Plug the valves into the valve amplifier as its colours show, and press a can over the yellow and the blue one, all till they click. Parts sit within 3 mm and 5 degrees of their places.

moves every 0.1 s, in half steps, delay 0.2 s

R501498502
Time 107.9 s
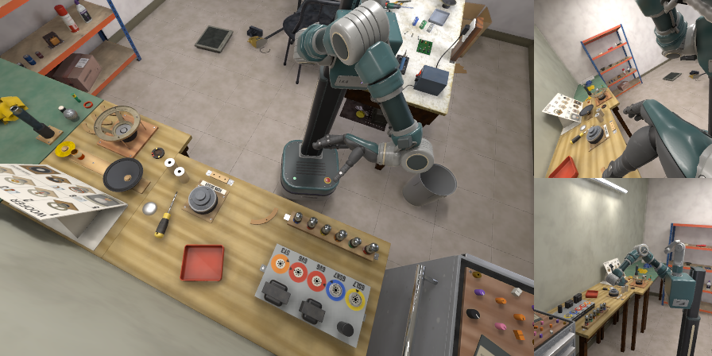C564 R544646335420549466460498592096t515488623i521606624m504606625r487607622l472604602e551582379

hold
Ri501500500r500489501l500498501
R502500503i502500500m501500500r500458494l502476507
Ri502500500m502500500r502437467l506446496
Rm502500500r503451448l507440468
Rl505463455
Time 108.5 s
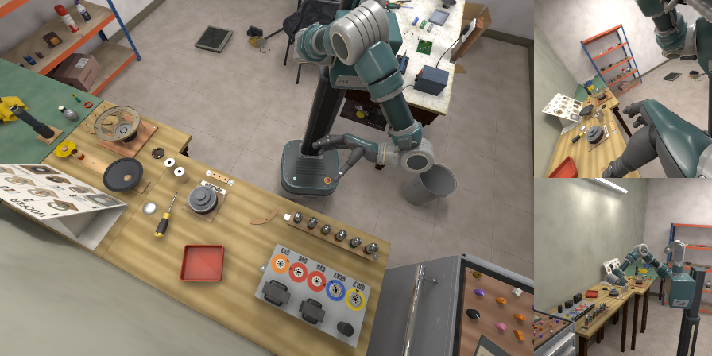C564 R544646335420549466460498592096t515488623i523605624m505606625r488560612l474575609e551582379

Rl501490466
hold
Rr500500498l500502495
R501500502r500501496l501501497
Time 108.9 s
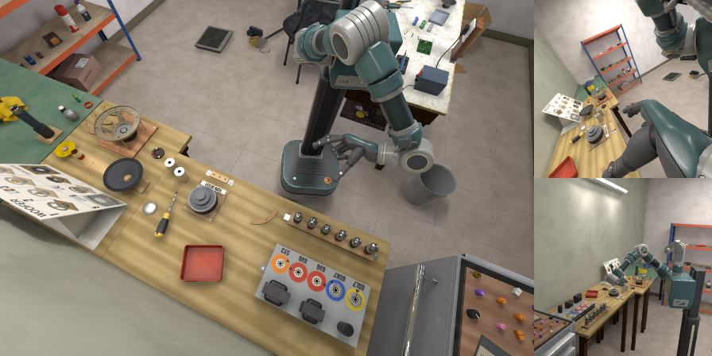C564 R544646335420549466460498592096t515488623i523606624m506606625r490539570l478538563e551582379

R502504503502500496500r500501496
R502512503505500492500r500500498l500500499
R501522506508500486500r500500499
R504532510512500481500
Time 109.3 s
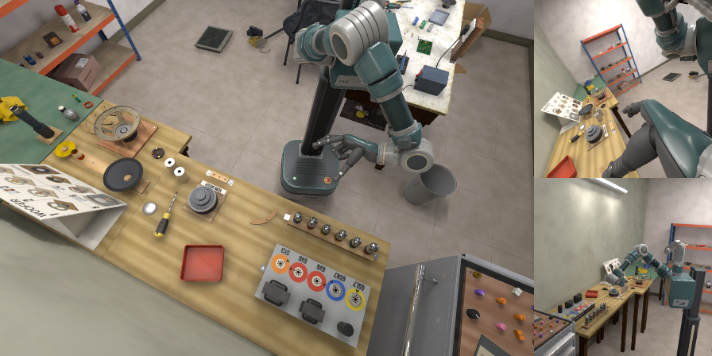C564 R544648335421552467460497592096t515488623i523606624m506606625r490540567l479539560e550582379

R507540512515500474500
R510548515518500468500
R513552518521500461500
R518556522523500457500
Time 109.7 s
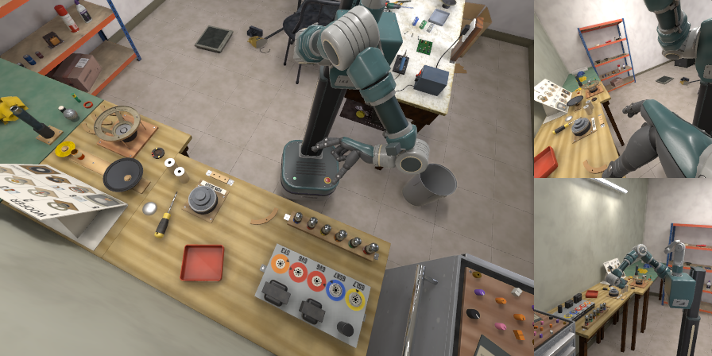C564 R546657337432568473459495591096t515488623i523606624m506606625r490540566l479539560e544585376

R525558525524500452500
R531560528524502445500
R540556529524504440500
R546550532523504436500e430536487
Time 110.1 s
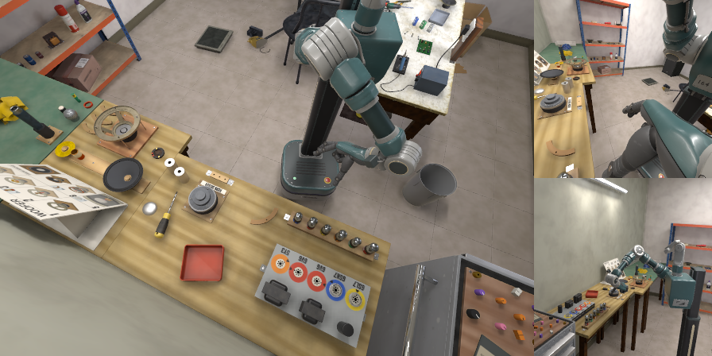C564 R552670342459590487458494590096t515488623i523606624m506606625r490540566l479539560e532590373

R553540533522506430500e425540490
R560528531522508425500
R561514526518510423500
R561500518514514420500
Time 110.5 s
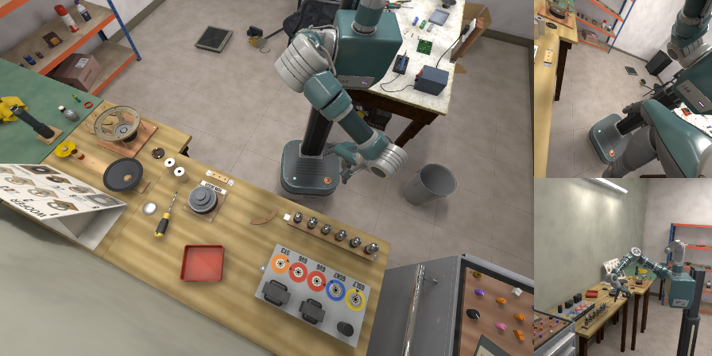C564 R564679349508600504460500591096t515488623i523606624m506606625r490540566l479539560e517598371

R559482511510518418500
R551466499506524416500
R539450487502528416500
R522436472497534417500
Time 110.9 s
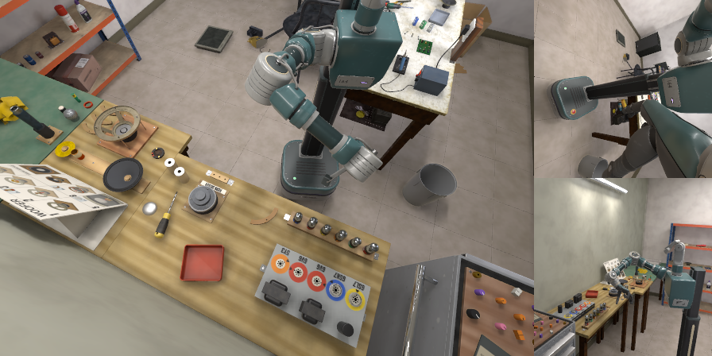C564 R578676351562578506475512596096t515488623i523606624m506606625r490540566l479539560e497611374

R503424460492538420500
R486410447490546419500
R482384441489554415500
R486362440494556412500
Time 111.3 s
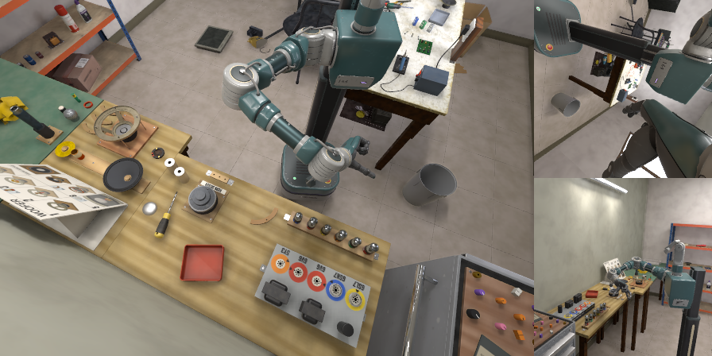C564 R580658342593531482512521597096t515488623i523606624m506606625r490540566l479539560e478625384

R495352447502552414500
R494358449511546420500
R477372448518544427500
R453392447525544435500
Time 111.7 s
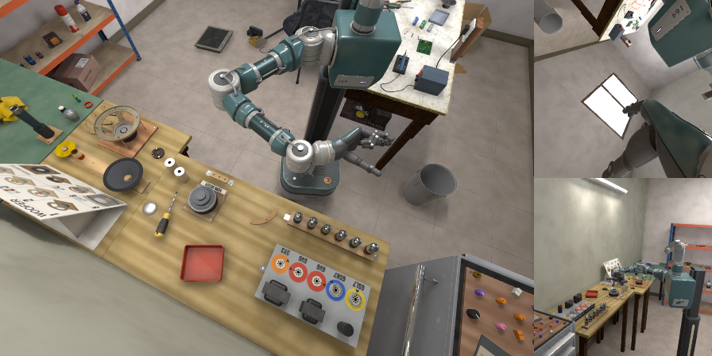C564 R577627329581476447555499584096t515488623i523606624m506606625r490540566l479539560e470639393

R433414450532542442500
R423438452536538449500
R419464457540534458500
R419486466544530465500
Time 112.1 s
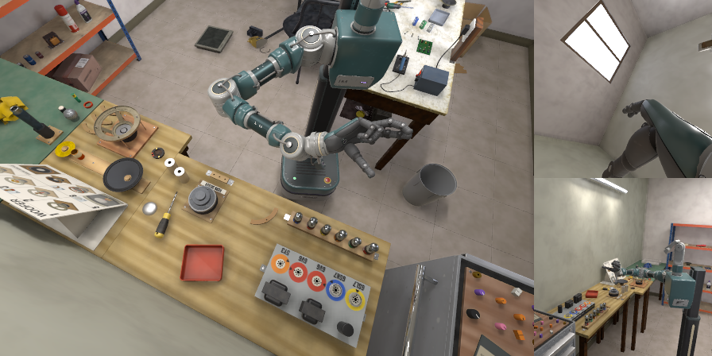C564 R563608316547464420568457560096t515488623i523606624m506606625r490540566l479539560e468651399

R425504478547522473500e492552540
R434518492546514479500e490544544
R444526504543508485500e492540543
R453538515541504493500
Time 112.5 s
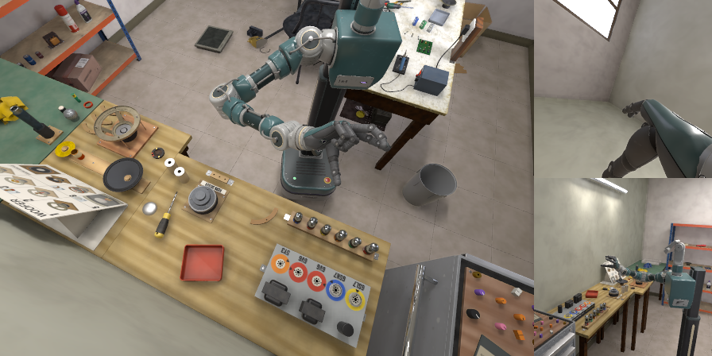C564 R545608310527486405564429529096t515488623i523606624m506606625r490540566l479539560e466662407

R458552519540502503500e491534550
R453570520538502516500e487522558
R449582520535504525500e487516558
R447592521533504534500e490516556
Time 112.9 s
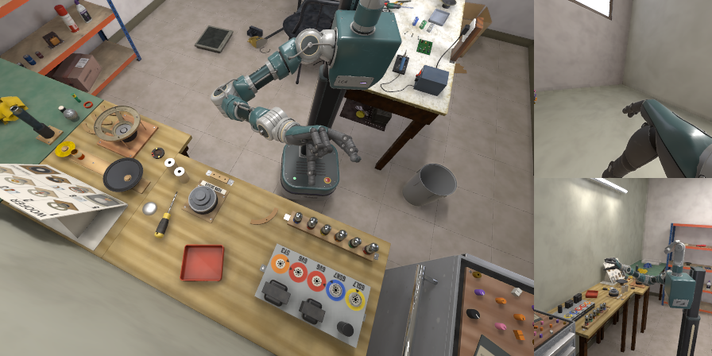C564 R534621313524515404566425505096t515488623i523606624m506606625r490540566l479539560e465669417

R445594525532502536500e492514552
R447590533531500535500e492510552
R450582541530498533500e491504550
R453574546527496532500e491500546
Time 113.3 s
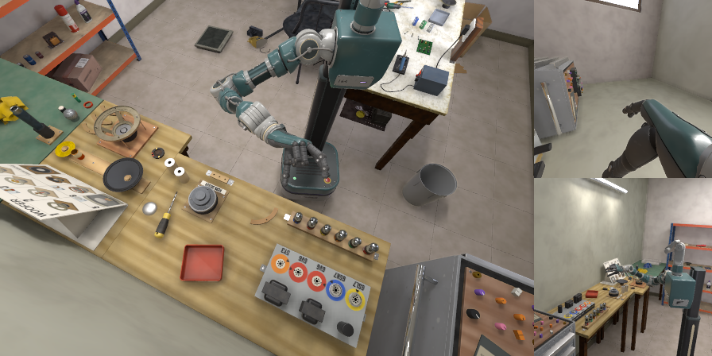C564 R521642319516541410582444489096t515488623i523606624m506606625r490540566l479539560e463672428

R455568549526492531500e493498542
R459560552525492529500e494496539
R464550551523490526500e493492535
R465544550520490525500e493490530
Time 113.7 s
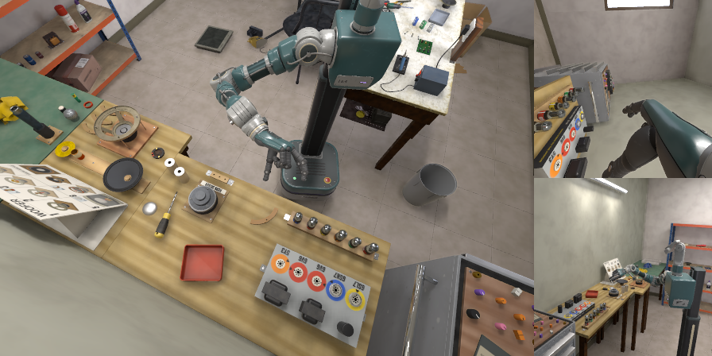C564 R511657329509560420593466484096t515488623i523606624m506606625r490540566l479539560e461672437

R466534547518490524500e494488528
R469526545515490524500e493486523
R473520540514490522500
R475514535512490519500
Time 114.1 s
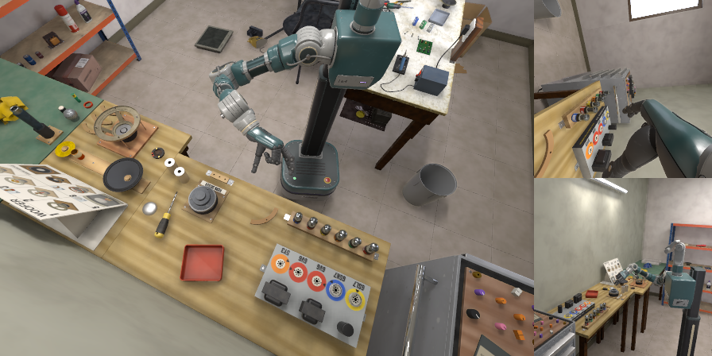C564 R503665339503570429598484488096t515488623i523606624m506606625r490540566l479539560e460670443

R478508528510490515500
R484506524508492514500
R488504519506494510500
R492502514504496507500
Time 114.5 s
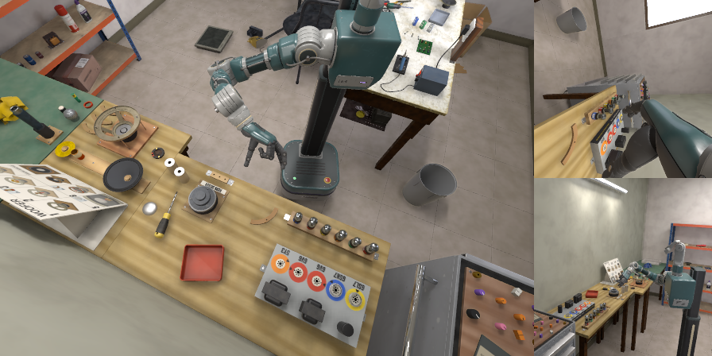C564 R498668346499576434600496495096t515488623i523606624m506606625r490540566l479539560e459667446

R496502509502498503500
hold
R503498501
hold
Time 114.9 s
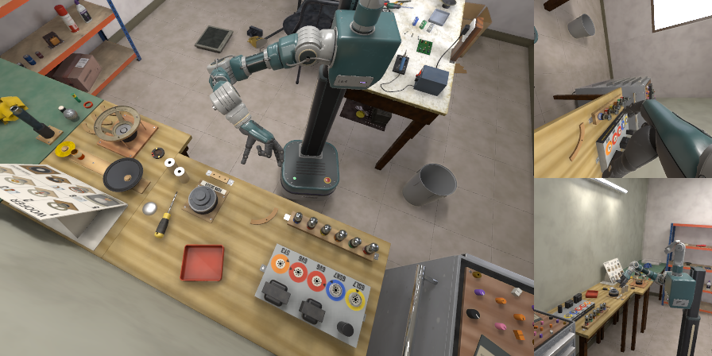C564 R497669348498577436600500496096t515488623i523606624m506606625r490540566l479539560e459666446

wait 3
R504498502
R505498504
hold
hold
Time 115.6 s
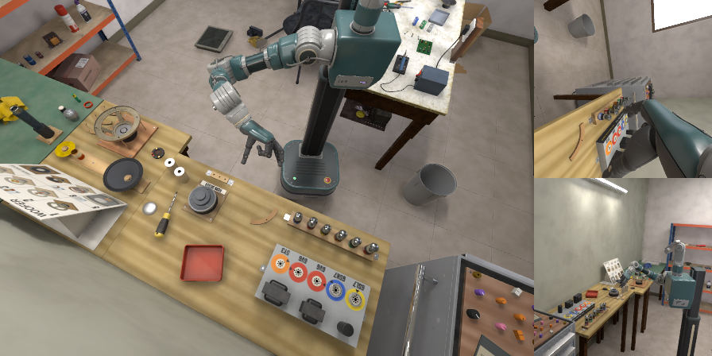C564 R497669347498577436600500496096t515488623i523606624m506606625r490540566l479539560e458666446

hold
B504503498
B515509492
B529517484
B541523477
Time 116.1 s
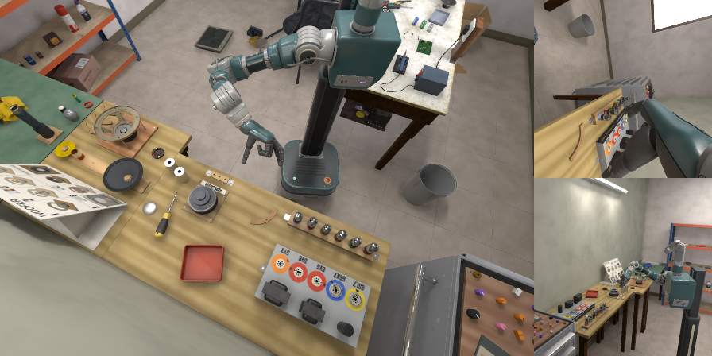C564 R497669347498577436600499496096t515488623i523606624m506606625r490540566l479539560e460666445

B547527475
B546527475
B539523478
B527516484
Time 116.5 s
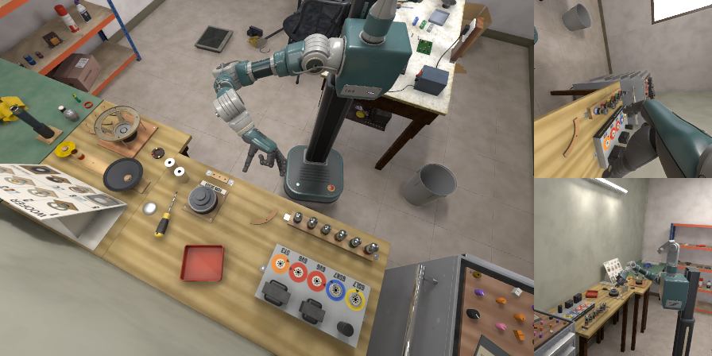C564 R499669335493577436599500490096t515488623i523606624m506606625r490540566l479539560e468666435

B513507492
hold
hold
hold
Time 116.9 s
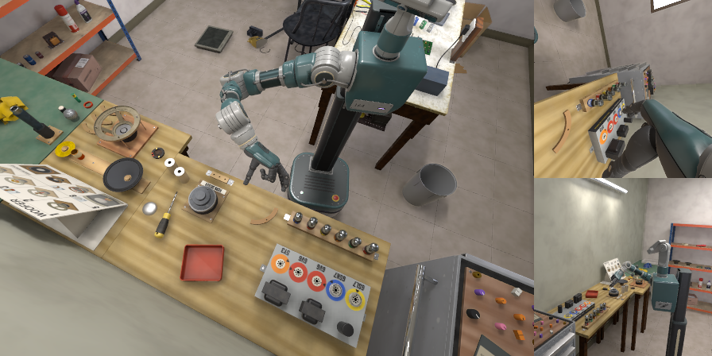C564 R499669327491577437599500486096t515488623i523606624m506606625r490540566l479539560e472667430

hold
hold
hold
hold
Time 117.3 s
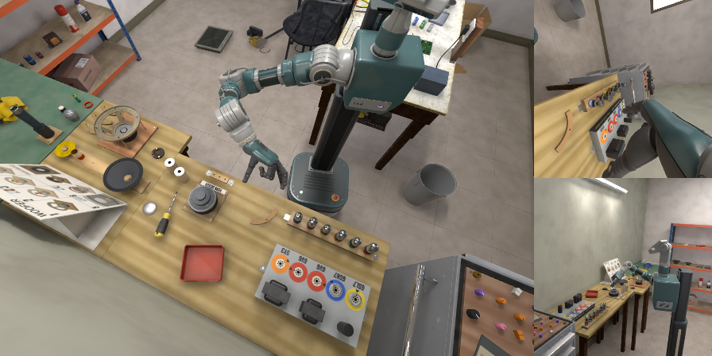C564 R499669328491577437599500486096t515488623i523606624m506606625r490540566l479539560e471666431

hold
R509502498500498500500t500502500i500495501m500498500
R518506494500494500500t500507501i500490501m500493500
R530512486500486500500t500512501i500486501m500488500
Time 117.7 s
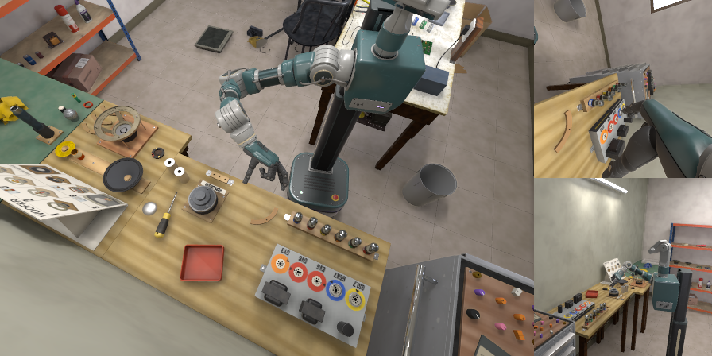C564 R499669328491577436599500486096t515488623i523605624m506606625r490540566l479539560e471666430

R545522480500480500500t500514501i501488500m500488500
R563530471500472500500t500511500i501489500m500488500
R576536463498466501500t500510500i500489500m500488500
R583540457497462500500t500512500i500488500m500488500
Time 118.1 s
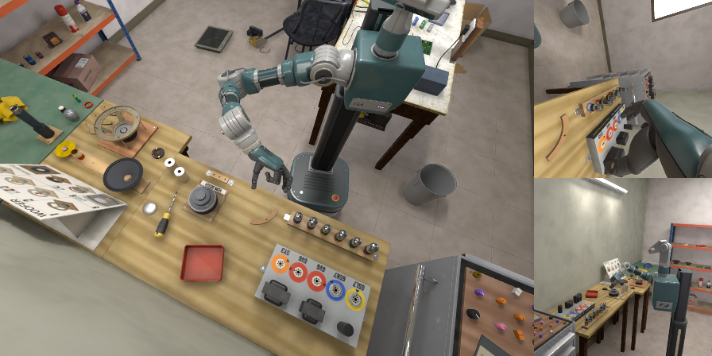C564 R506673324498577436600500497074t515502625i524589626m506593625r490540566l479539560e470663425

R588544456499460498500t500512500i500495500m500488500
R591542457500460500500t500504500i500495500m500495500
R586542458500460500500t500503500m500496500
R574542465500462500500t500499500i500499500m500499500
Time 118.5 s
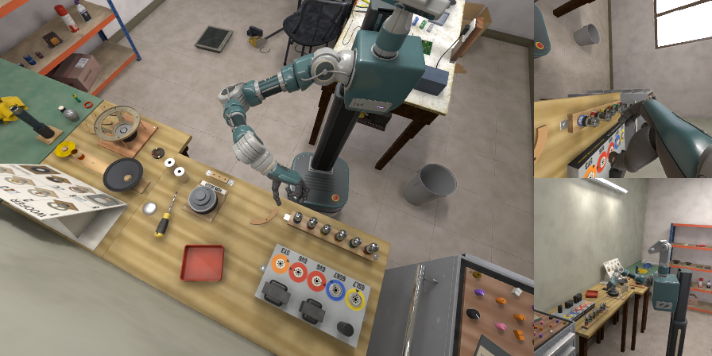C564 R524681315516577438597500525047t515516624i524578626m506578625r490540566l479539560e475674405

R559542471500466500500t501510499i499495499m500494499r500500499l500500499
R542536479498472501500t500502500i500500499m500499500r499500500l501500500
R529530488498478501500t500507499i500497499m500497499r500500499l500500499
R515522496500486500500t499498500i500502500m500502500r500500501l500500501
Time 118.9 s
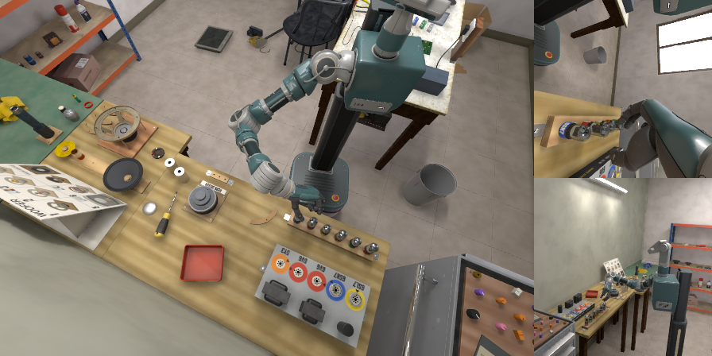C564 R539690308532577444587500549038t516520624i523573625m506574625r490540566l479539559e484681391

R504514499500492500500
R501506502i500502501
hold
Rr500500499l500500499
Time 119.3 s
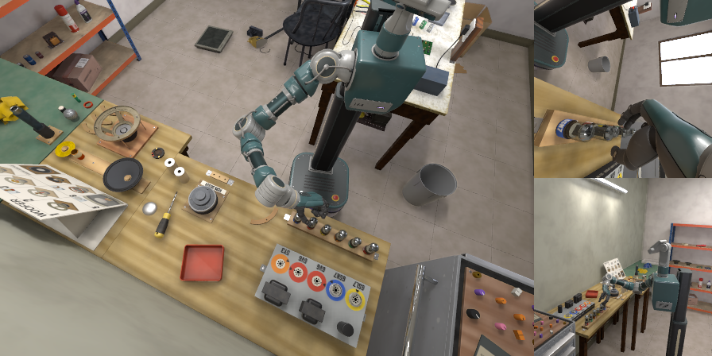C564 R542695307537577447582500557040t515520624i523574625m506575625r490540567l478539560e486682388

hold
R501500502
R502508503
R505518506
R505534506
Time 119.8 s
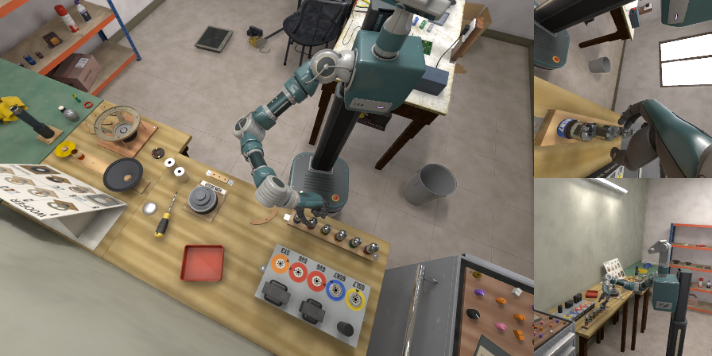C564 R542695307537577447582500557041t515519624i523575626m506575625r490540566l478539559e486682389

R504544505
R502542503
R501532502t500502500i500497500m500498500
R501520502500500500500t500505500i500495500m500496500
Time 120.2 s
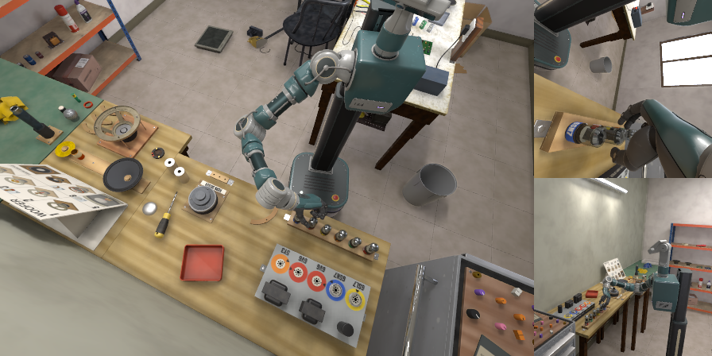C564 R542703307537577447582500557041t515519624i523575626m506575625r490540566l478539559e487685391

R504512502i500494500m500496500
Rt500504500i500494500m500496500
Rt500503500i500494499m500496500
R501498502t500503500i500494499m500496500
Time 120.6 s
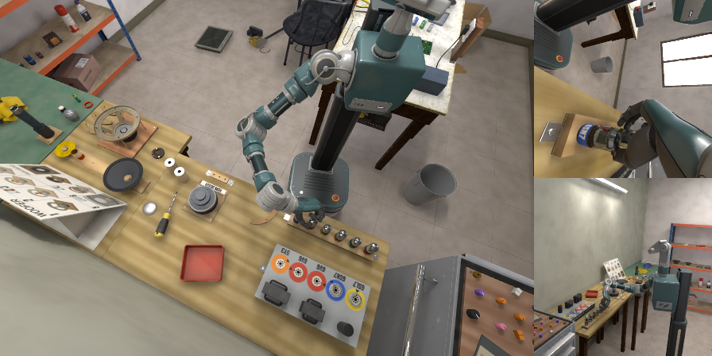C564 R542707307537577447582500557032t515523624i523569626m506571625r490540566l478539559e487686392

Rt500501500i500497500m500496500
Rt500499500i500501500m500496500
Rm500496500
Rm500496500
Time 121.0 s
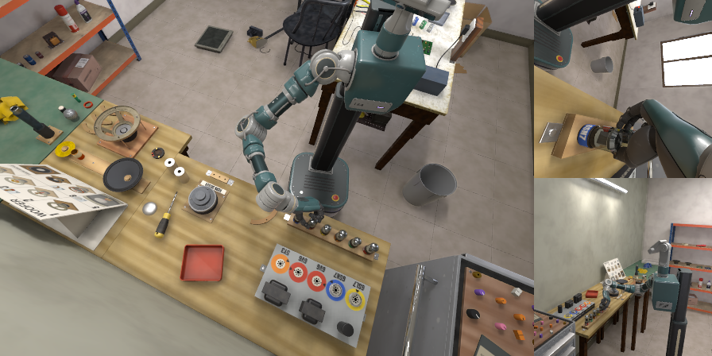C564 R542707307537577447582500557027t515524624i524565626m506566625r490540566l478539559e487686392

Rm500496500
Rt501505500i500499500m500500499
Rt501510498i500497499m500499499r500501498l501500498
Rt500508498r500500497
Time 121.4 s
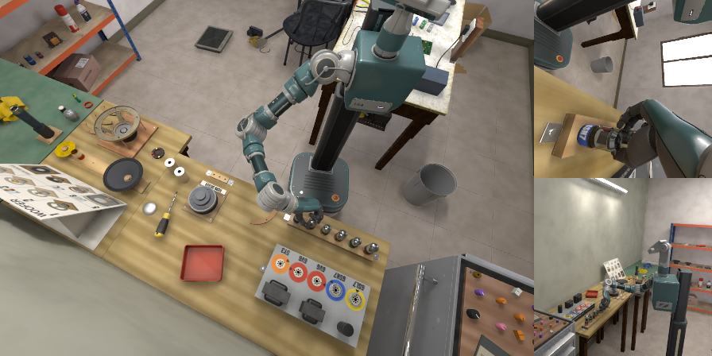C564 R542707307537577447582500557027t515523624i524567625m506563625r490540566l478539559e487686392

R501494502500504500500t500506499i499497500m500496499r500500497l501500497
R504488502500510500500t500507499i499496500m500495499r500500497
R505478503500520500500t500508498i499495499m500494498r500500497l501500498
R505472503500528500500m500495498r500500497l500501498
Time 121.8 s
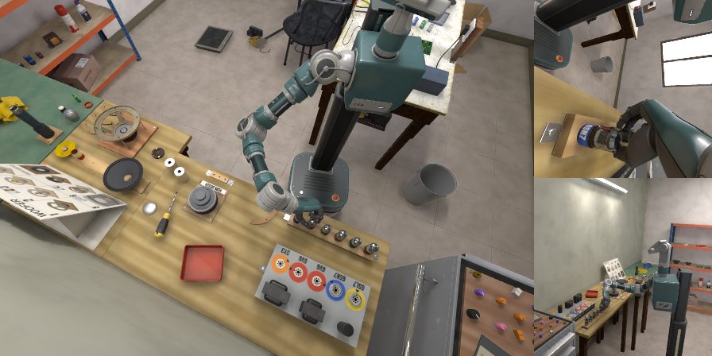C564 R542706307536577447583500556024t515526624i524566625m506564625r490540563l479539557e487686393

R506466501500534500500t500509498m500495498r500500497l500500498
R505464496500538500500i500495499m500496499l500500498
R506468485500540500500r500501498l500501498
R507476474500540500500t501511498m500495498r500501498l500501498
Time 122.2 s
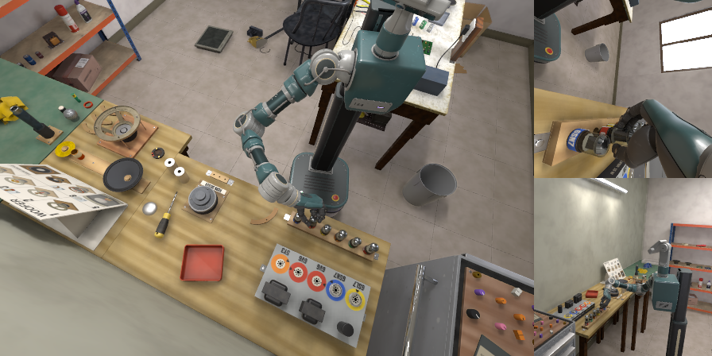C564 R542700307524577440593500537023t515526624i523565625m506563625r490540559l479540554e484685397

R507484464500540500500t501512498i499494499
R507490457500540500500t501513497i499493498m500494497r499501499l500501499
R507492451500540500500
R507492451498540501500m499494498r500501499l500501499
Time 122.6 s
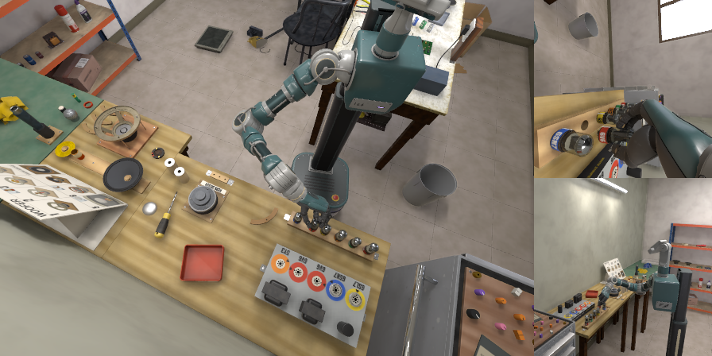C564 R542696301505577436600500508022t515526624i524565626m507563625r490541557l478541552e485685395

R507492451498540501500r500501499
R507492451500540500500
R506492449500540500500
R506492449500540500500
